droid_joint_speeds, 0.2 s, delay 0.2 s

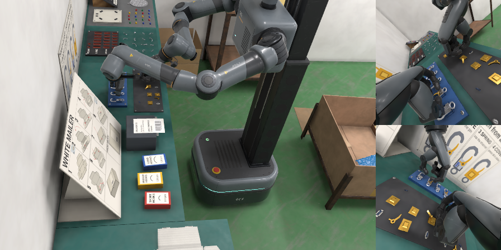R joints 57 32 -71 113 26 -97 96, 525 26 32, 0 0 -100, 98 -19 0, 0, tips 18 39 105, 24 52 106, 6 44 67, -13 41 59. L joints 62 33 -41 62 93 -82 -64, 662 101 40, 1 2 -100, 8 100 2, 5, tips 17 -31 107, 25 -62 109, 6 -43 75, -13 -40 67. Torso joints 547. Camera 687 1324 1040, -20 -69 -69, -98 17 11

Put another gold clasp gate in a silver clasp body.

[0.09, 0.36, 0.15, -0.33, 0.78, 1.23, -1.67, 1.00, -0.005, 0.001, 0.012, 0.000, 0.004, 0.015, 0.000, 0.000, 0.057, 0.000, -0.009, 0.048, 0.03, 0.01, -0.03, -0.03, 0.13, -0.57, -0.76, 0.95, 0.000, 0.000, 0.000, 0.000, 0.000, 0.000, 0.000, 0.000, 0.000, 0.000, 0.000, 0.000, 0.000]
